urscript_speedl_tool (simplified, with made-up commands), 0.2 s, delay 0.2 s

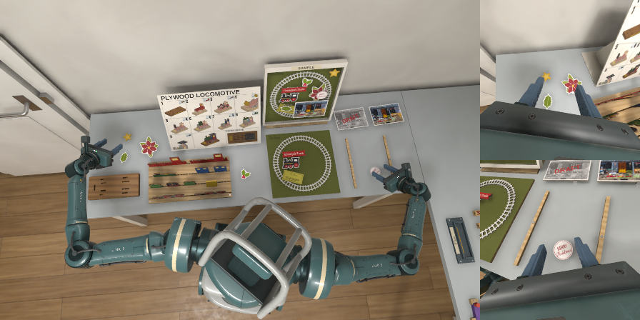R 612 1344 363, -36 71 61, 86 -1 52, 55. L -536 1215 442, 25 67 70, 95 -1 -33, 62. Base. Camera 1398, -1 96 29, 100 1 0

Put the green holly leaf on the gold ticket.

right: speedl(in_tool([0.000, 0.000, 0.000, 0.00, 0.00, 0.00]), a=5)
right: rq_move(127)
left: speedl(in_tool([-0.134, -0.009, 0.118, 0.49, -0.05, -0.43]), a=5)
left: rq_move(137)
set_base([0.000, 0.000, 0.00])
